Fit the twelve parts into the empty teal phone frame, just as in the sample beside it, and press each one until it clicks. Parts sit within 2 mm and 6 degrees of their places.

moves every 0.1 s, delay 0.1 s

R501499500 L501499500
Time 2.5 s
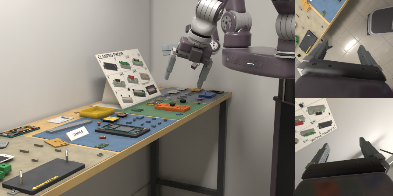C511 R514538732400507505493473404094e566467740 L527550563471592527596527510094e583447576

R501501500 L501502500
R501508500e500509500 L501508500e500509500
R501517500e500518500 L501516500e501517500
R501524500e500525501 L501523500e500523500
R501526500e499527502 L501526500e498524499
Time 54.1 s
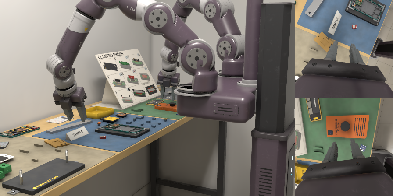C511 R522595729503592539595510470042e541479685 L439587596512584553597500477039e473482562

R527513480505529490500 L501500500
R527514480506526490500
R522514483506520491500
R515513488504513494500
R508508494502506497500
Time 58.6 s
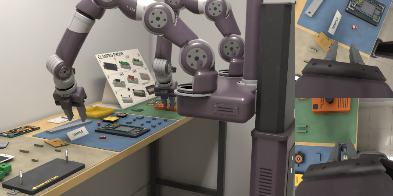C511 R520597694512583554598500479023e528482660 L440587597512584553597500477039e473482563

R472497458499467500500
R471498457499466500500
R470499456499465501500
R470501455499466501500
R471502455499467500500
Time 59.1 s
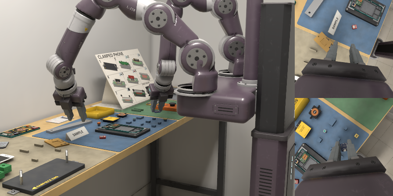C511 R505596671479583551592499538023e530480643 L440587597512584553597500477039e473482563

R470504454499467500500
R470506453499468500500
R471508453499470501500
R473511456499474501500
R480513467499481501500
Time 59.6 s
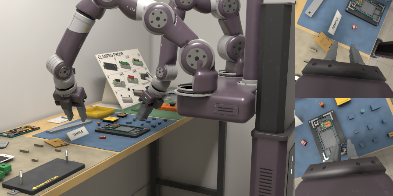C511 R490599647456583533559499581023e531483632 L440587597512584553597500477039e473482563

R488513479499488500500
R495509491
R499503497
hold
R501499500
hold
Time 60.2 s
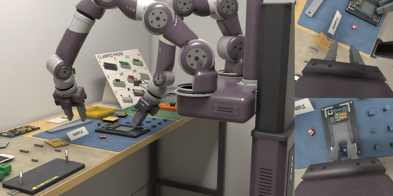C511 R486604639452584526546499589023e529488628 L440587597512584553597500477039e473482563

R500500499500499501500e497502500
R499501499500498501500e497503499
R500502499e497504500
R501503500e498504500
R501503500e498503500
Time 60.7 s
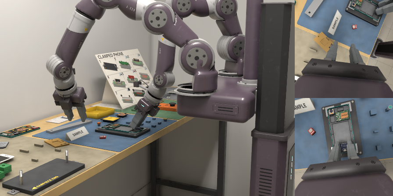C511 R485605639451583525545500589023e529489628 L440587597512584553597500477039e473482563

R501503500e498503500
Re498502500
hold
hold
hold
R501499501500500500510
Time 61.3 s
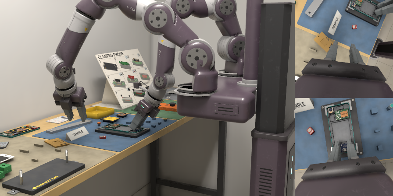C511 R485606639451583525545500589023e528490628 L440587597512584553597500477039e473482563

R501499501500500500503
R501497500
R502494500
R501493500
R500495501
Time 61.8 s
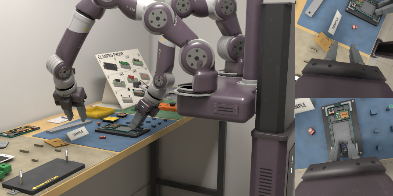C511 R485605639451583525545500589026e528489628 L439587597512584553597500477039e473482563

hold
hold
R501499501
R501499501500500500474
hold
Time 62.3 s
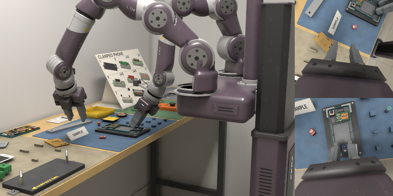C511 R485604639451583525545500589025e528488628 L440587597512584553597500477039e473482563

hold
hold
R501501500
R501505500
R502508500
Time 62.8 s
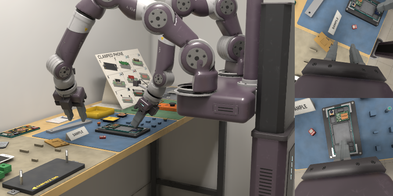C511 R485604639451584525545500589000e528488628 L440587597512584553597500477039e473482563

R502509500
R502509500
R502512500
R502513501
hold
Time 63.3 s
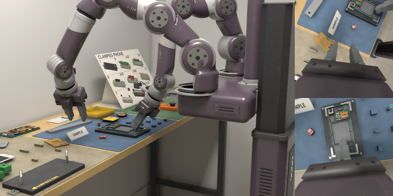C511 R485606639450582526545500589000e527491628 L440587597512584553597500477039e473482563

hold
R501504501
R501496501
R502488506500499497500
R502481513501496495540 L502498500
R504480525501490488500
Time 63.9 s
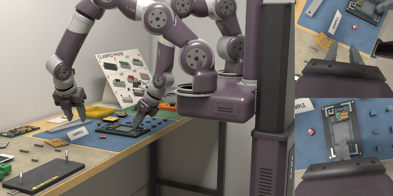C511 R485604640451584525544499590000e528488629 L439588597512584553597500477039e473482563

R505484536500484481500
R503490539497478480500
R501494537493475483500
R500496531491475491500
R499498525491477498500e525513530 Le499500500
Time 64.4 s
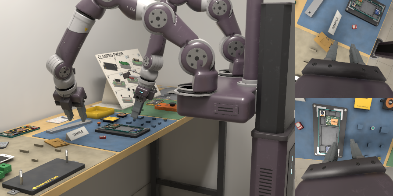C511 R485597656471595510513493599040e527478648 L439588597512584553597500477039e473482563

R500499523491478502500
R496500527491476507500
R493501533492474513500
R492503537495475518500
R494505537498478520500
